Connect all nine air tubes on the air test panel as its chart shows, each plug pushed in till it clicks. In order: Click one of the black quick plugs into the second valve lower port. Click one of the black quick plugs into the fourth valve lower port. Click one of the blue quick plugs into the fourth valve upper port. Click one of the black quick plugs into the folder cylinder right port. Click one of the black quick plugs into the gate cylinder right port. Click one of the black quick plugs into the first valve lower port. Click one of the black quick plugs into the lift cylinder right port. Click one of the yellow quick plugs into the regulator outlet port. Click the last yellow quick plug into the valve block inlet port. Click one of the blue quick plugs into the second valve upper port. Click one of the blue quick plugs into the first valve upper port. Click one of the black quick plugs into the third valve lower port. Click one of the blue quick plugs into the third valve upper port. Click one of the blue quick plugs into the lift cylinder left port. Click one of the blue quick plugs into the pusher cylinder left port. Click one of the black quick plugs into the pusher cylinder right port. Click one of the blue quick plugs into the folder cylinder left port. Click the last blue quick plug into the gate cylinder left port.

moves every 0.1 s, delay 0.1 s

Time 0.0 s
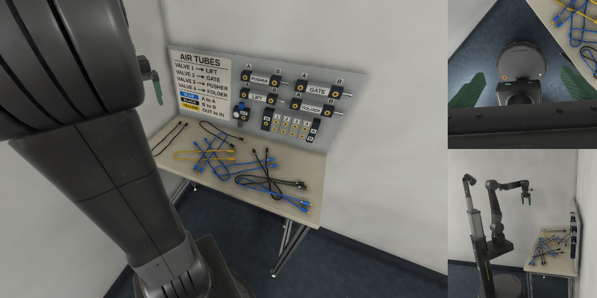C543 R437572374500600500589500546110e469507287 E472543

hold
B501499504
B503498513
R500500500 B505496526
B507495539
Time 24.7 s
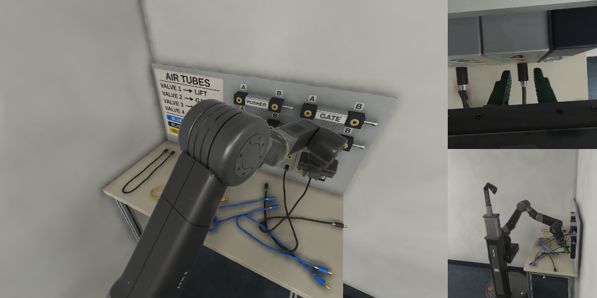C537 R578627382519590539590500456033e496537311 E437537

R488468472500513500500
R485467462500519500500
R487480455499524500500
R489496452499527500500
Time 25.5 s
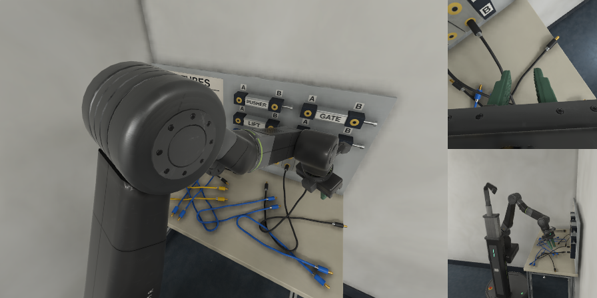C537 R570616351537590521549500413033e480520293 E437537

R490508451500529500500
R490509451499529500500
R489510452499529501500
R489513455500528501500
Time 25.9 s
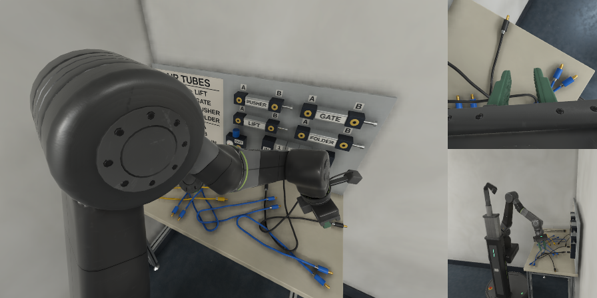C537 R566620330543590504508500400033e476517288 E437537

R491524465500526500500
R494535476500523500500
R496535488499517500500
R497527495500510500500
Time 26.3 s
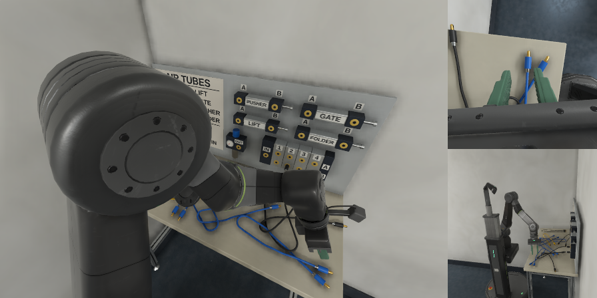C537 R563631315540591488470500405033e479518288 E437537

R498515499500505500500
hold
hold
hold
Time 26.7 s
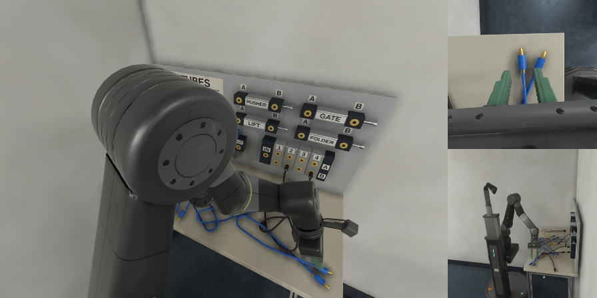C537 R563639314539591483461499408033e483521292 E437537

R503502499500500500491
R508507497
R513512495
R514515494
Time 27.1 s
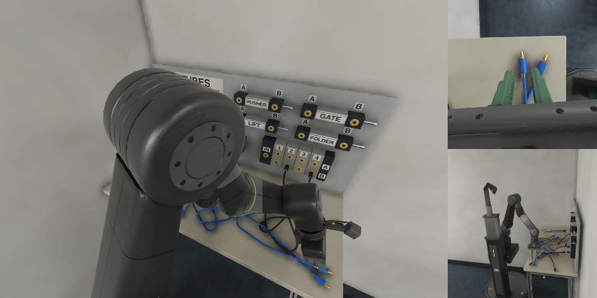C537 R565641313538591483461499408024e485522293 E437537

R511517495
R506518497
R502515498
R500511499
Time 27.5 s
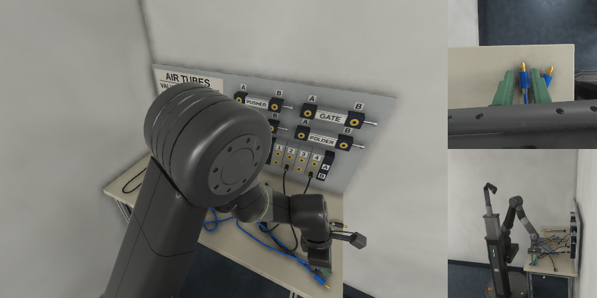C537 R570648311538591483461499408024e492526295 E437537

R499506499
hold
hold
hold
R494499502
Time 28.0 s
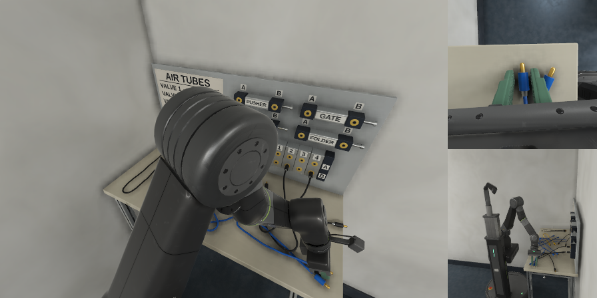C537 R570651311538591483461499408024e494528296 E437537

R491499503
R493499502
hold
hold
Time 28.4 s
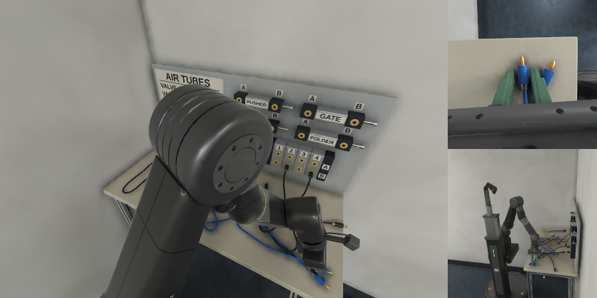C537 R568651312539591483461499408024e493527296 E437537

hold
R498499499
R498499499500500500477
hold
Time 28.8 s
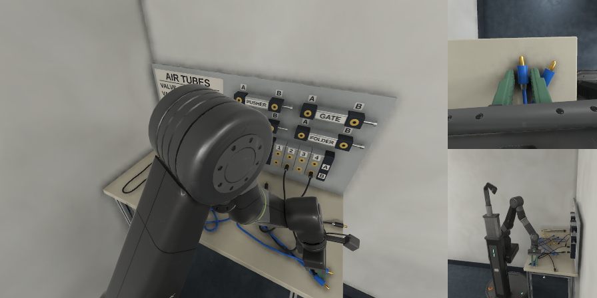C537 R567651312538591483461499408024e492527296 E437537

hold
hold
hold
hold
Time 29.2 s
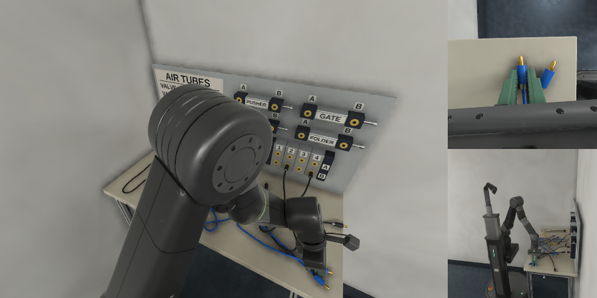C537 R567651312538591483461499408014e492527296 E437537

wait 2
R500487504500498500500
R500472508500496500500
R500456513501493500500
R501448518500490500500
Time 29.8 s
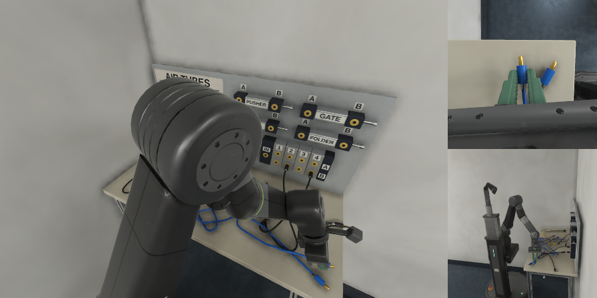C537 R568643314539591485465499406014e489525295 E437537

R501446524500486500500
R501452528500481500500
R500466530500476500500
R498480530500472500500
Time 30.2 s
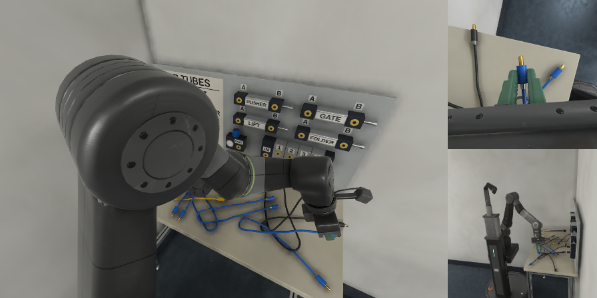C537 R569622325542591495489500401014e479518289 E437537

R497489530500471500500
R497491529501471499500
R496493529501471500500
R496493529500471500500
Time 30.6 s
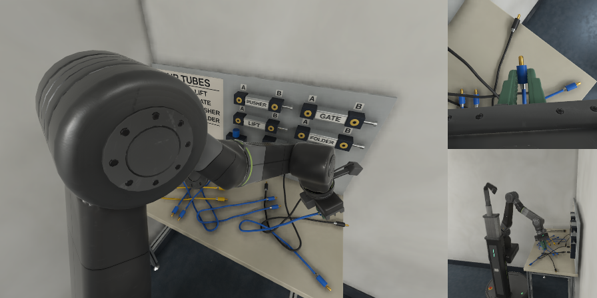C537 R568617338540591513531500405014e477517288 E437537

R496493529500471500500
R496493530500472500500
R499494534500472500500
R503497540500472500500
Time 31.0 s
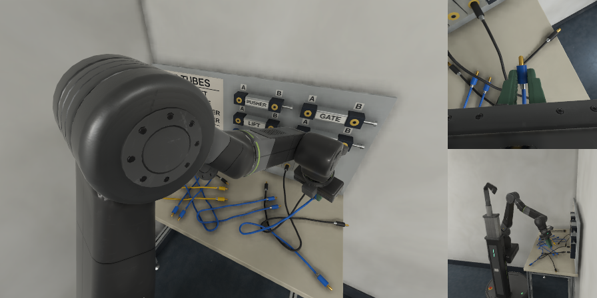C537 R567615351531591528567500426014e478518290 E437537

R509500543500476500500
R514502543501482500500
R514503536501488500500
R511502526500493500500
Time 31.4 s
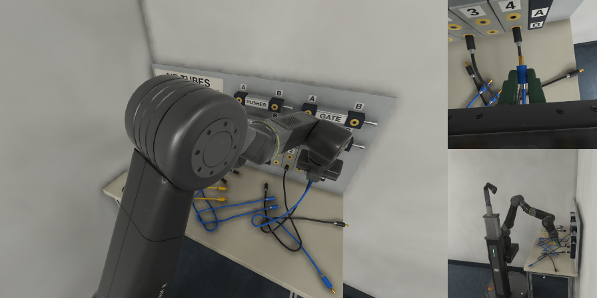C537 R572615369520591536587500451014e486525299 E437537

R505500514
hold
hold
hold
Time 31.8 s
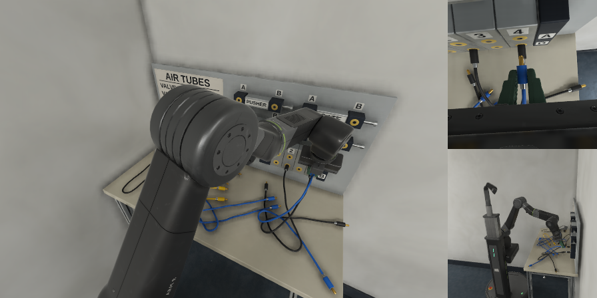C537 R574616375519591537589500454014e490530304 E437537

hold
R503500506501499500500
R506500512
R506501512
R504500510500499499500
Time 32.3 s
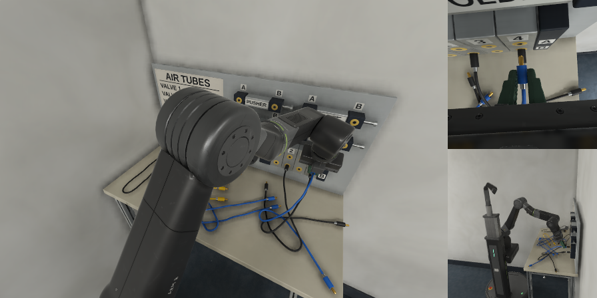C537 R576616377519591538589500455014e492531306 E437537

R503498509
R503499509
R505499511
R506499513
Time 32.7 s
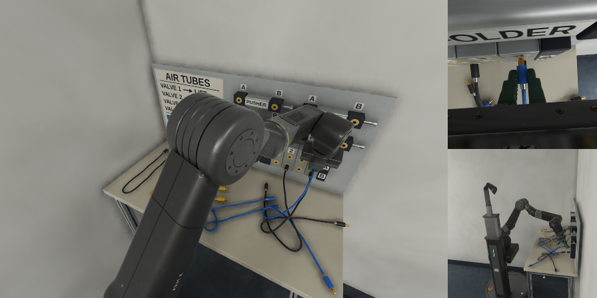C537 R578616381519591538590500456014e494534308 E437537

R505499510
R503499507
hold
hold
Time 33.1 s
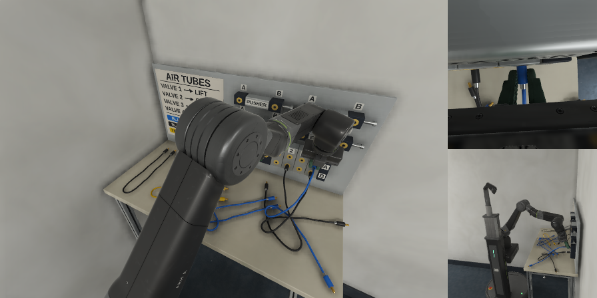C537 R579616384518591537590500456014e496536311 E437537

R500499501
R498499498
R498499497
R498499498501500500500
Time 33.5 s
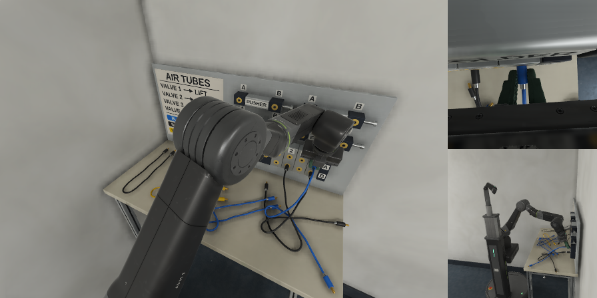C537 R579616383519591538590500456014e495535310 E437537

R498499498
hold
R498499498500500500519
hold
hold
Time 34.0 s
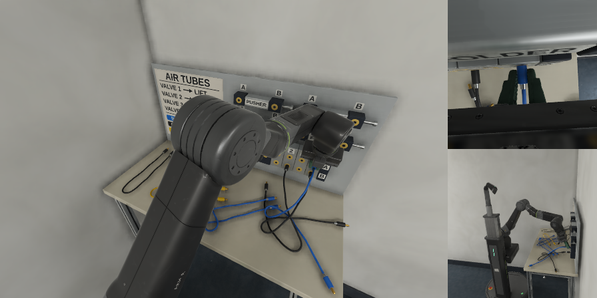C537 R579616383519590539590500456014e494535309 E437537

hold
hold
hold
R498498499
R495488492500503500500
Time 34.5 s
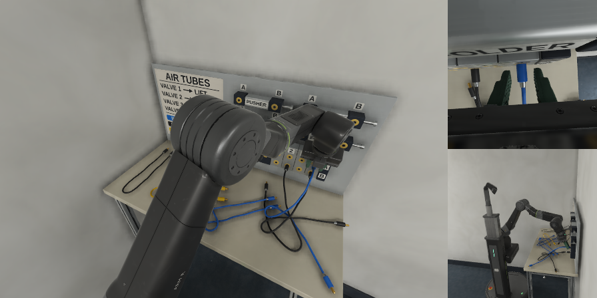C537 R578616383519590538590500456033e494535309 E437537

R492477483500506500500
R493470471500513500500
R497474462500520500500
R507493463500525500500
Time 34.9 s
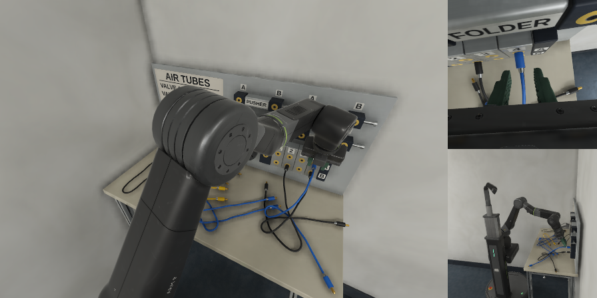C537 R577608376522590536585500447033e490529304 E437537

R517515467499528500500
R522526470499530500500
R522526469500530500500
R521527469500530500500
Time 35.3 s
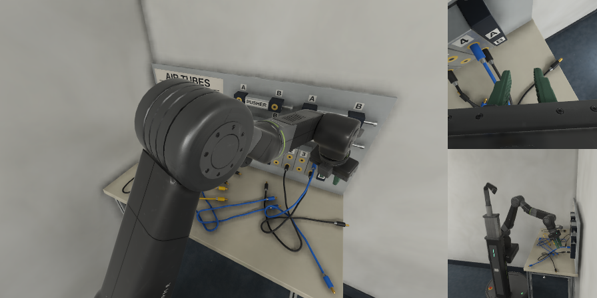C537 R583612361535591524557500418033e489527300 E437537

R519530470499530500500
R514537477499526499500
R509543484500521499500
R504539492500514500500
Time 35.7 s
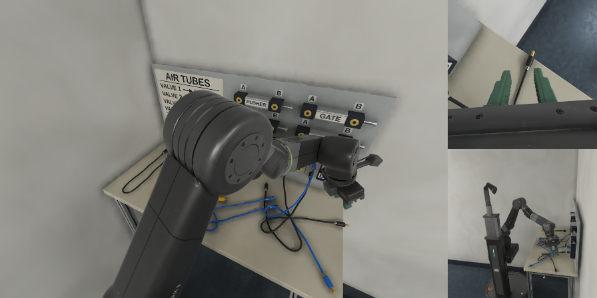C537 R591625349541591507518500402033e495532303 E437537

R500529496500508500500
R498515499500504499500
hold
hold
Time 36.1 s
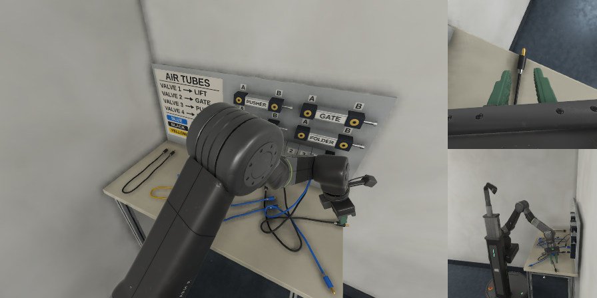C537 R592638347542591501503500400033e500537307 E437537

hold
R505505500
R510512501
R511520501
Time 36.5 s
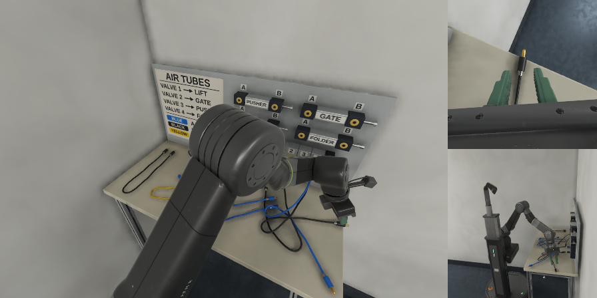C537 R594640347542591501503500400033e501538307 E437537

R509522501500499500500
R505521499
R502516499
R500508499
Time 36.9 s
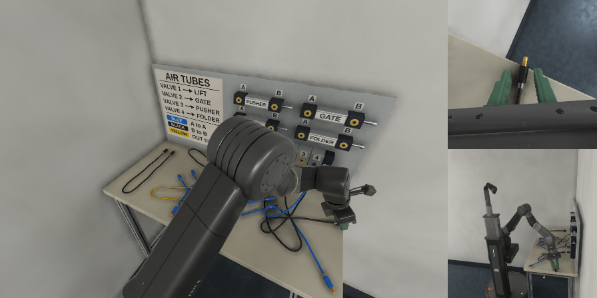C537 R597649347542591501504499400033e506543310 E437537

hold
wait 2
R499499500500500500468
hold
hold
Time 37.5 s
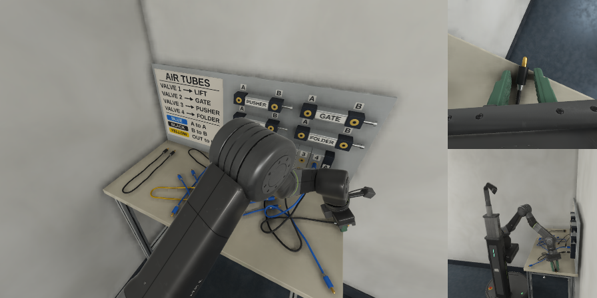C537 R598651347542591501504500400033e507545311 E437537

hold
hold
hold
hold
hold
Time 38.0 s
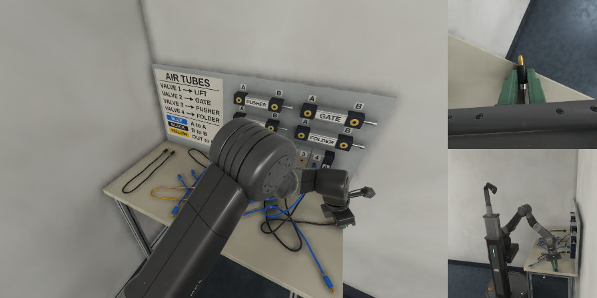C537 R598651347542591501504500400014e507545311 E437537

R498484501500498500500
R498468502500495500500
R497452503500491500500
R497442504500488500500
R495436505500486501500
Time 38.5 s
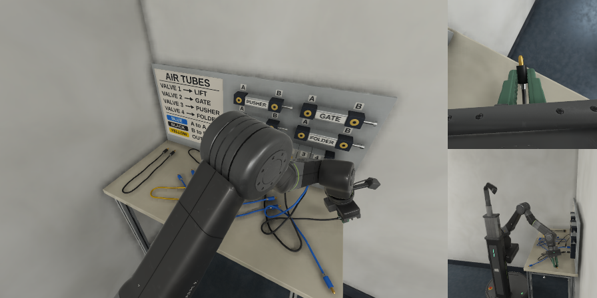C537 R597639348542591504511500401014e503539307 E437537

R493437506500483501500
R491443506500477501500
R488450505500472501500
R485461505500470500500
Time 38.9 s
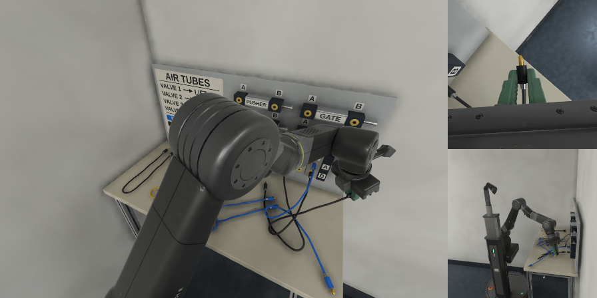C537 R595613351538591515537500407014e495530300 E437537

R483470504500470500500
R480470504499470501500
R478467506499471501500
R485470519500477500500
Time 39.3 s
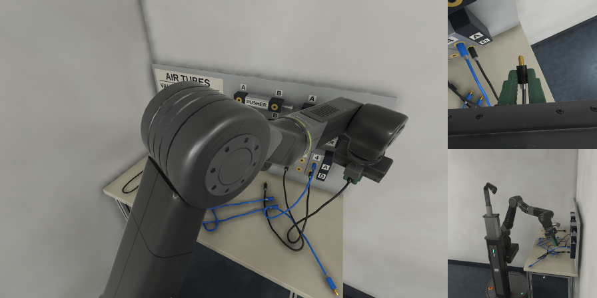C537 R588599353528592529573500432014e491525294 E437537

R497479532500484500500
R506492535499491501500
R509500527
R505501514
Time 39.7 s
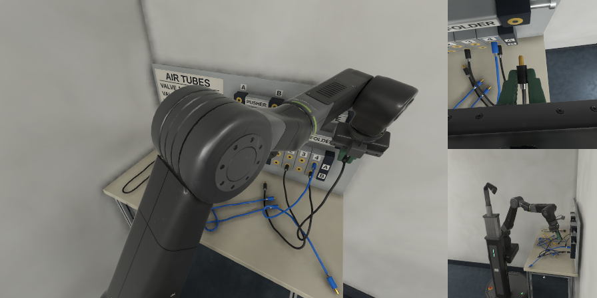C537 R586590364519592535588500453014e494529298 E437537

hold
hold
hold
R502499506500499500500
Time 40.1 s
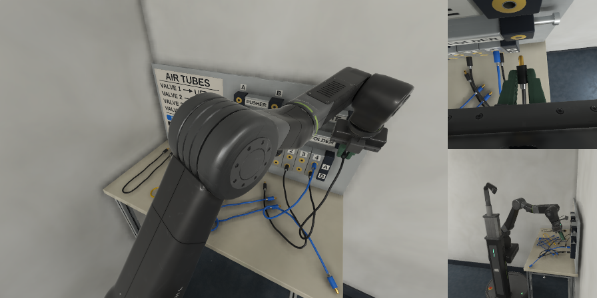C537 R588590368518592535588500453014e496531301 E437537

R505499512
R505499513499499500500
R504499509500499499500
R502498507
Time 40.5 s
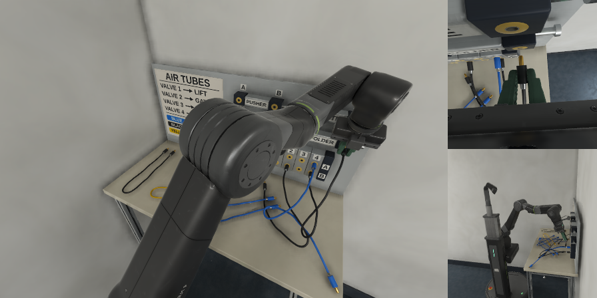C537 R590590372518592535589500454014e499534304 E437537

R502499506
hold
hold
R499498500
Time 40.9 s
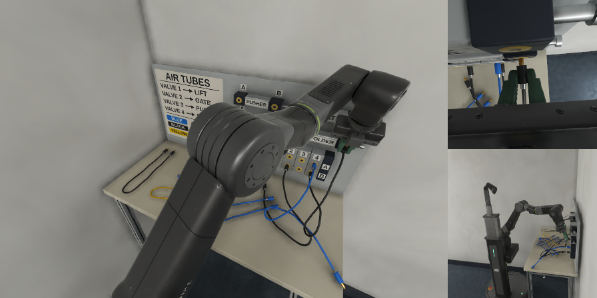C537 R591590374518592535589500455014e500536306 E437537

hold
hold
hold
hold
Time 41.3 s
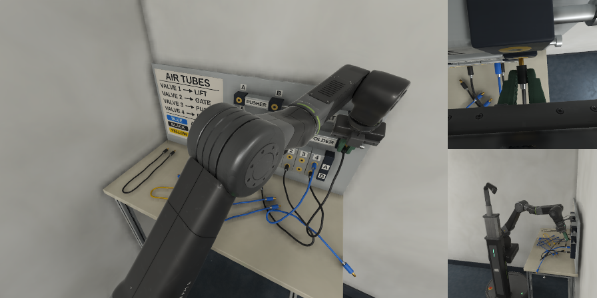C537 R591590374518592535589500455014e500537306 E437537

hold
hold
hold
hold
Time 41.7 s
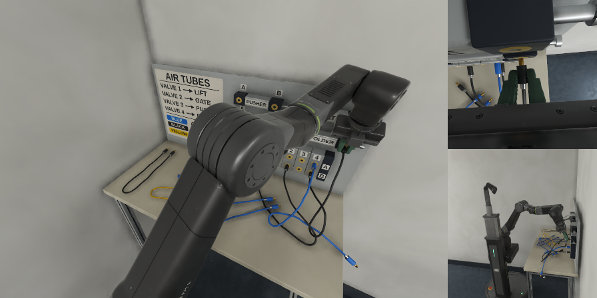C537 R591590374518592535589500455014e500537306 E437537

R503499508500501500500
R507499515
R506499514
hold
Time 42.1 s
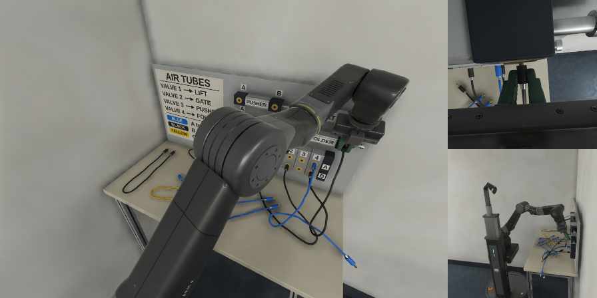C537 R592590377517593534589500454014e503540309 E437537

hold
hold
R500499502
R498500498
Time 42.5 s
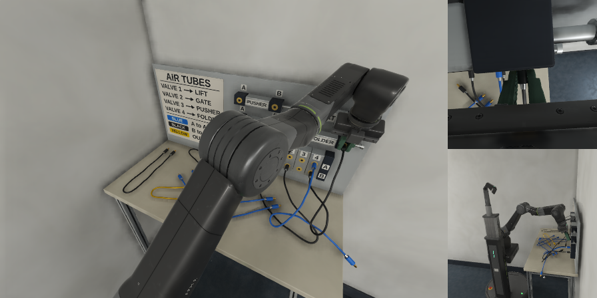C537 R593590377517593533589500454014e504541311 E437537

R497499497
hold
R498499498
hold
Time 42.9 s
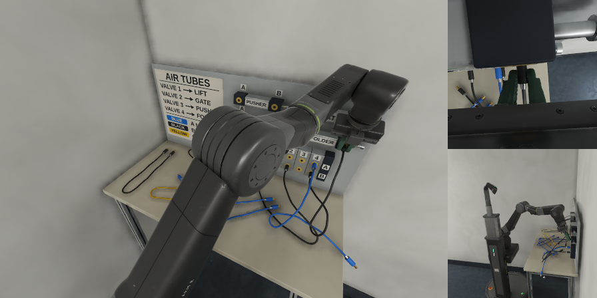C537 R592590376518592535589500454014e501538308 E437537

R498499498500500500519
hold
hold
hold
hold
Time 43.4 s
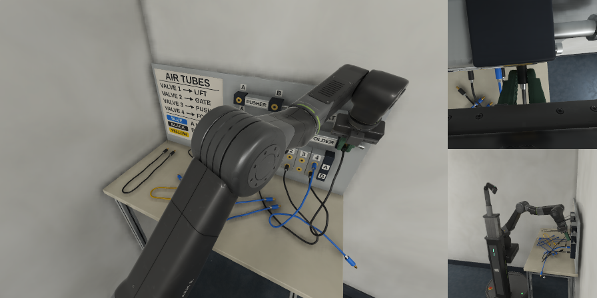C537 R592590376518592535589500454020e501538307 E437537

hold
R498498499
R494488493500497500500
R488477485500493500500
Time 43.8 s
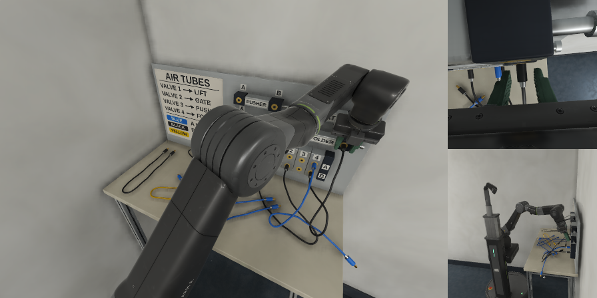C537 R592590375518592535589500454033e501538307 E437537

R474470483501486500500
R460472487501480500500
R449489502501478499500
R445509516501479500500
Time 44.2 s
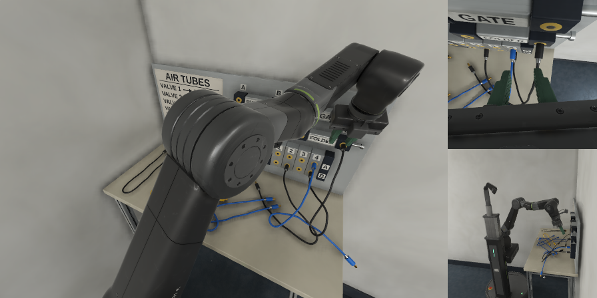C537 R579579370510591539597500476033e494530301 E437537

R446525522500483500500
R450533520500486500500
R454538518501489500500
R458542516501491501500
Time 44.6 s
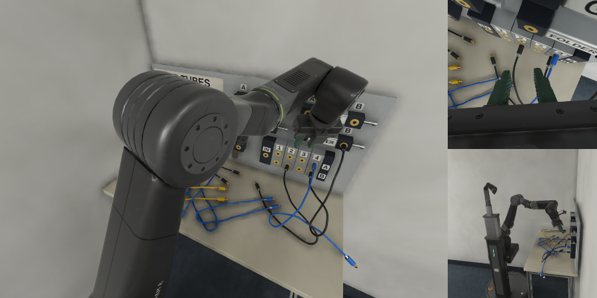C537 R557591379500591541600500500033e484524299 E437537

R461545515500493500500
R464548515500495500500
R466550513501496500500
R469551511501496500500
